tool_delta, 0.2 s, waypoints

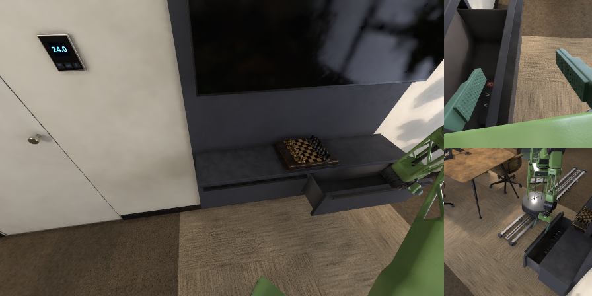R 943 746 527, 76 60 25, 40 -13 -91, 104. Camera 997, 0 68 73, 100 0 0

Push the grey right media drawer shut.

R487546504508500490500
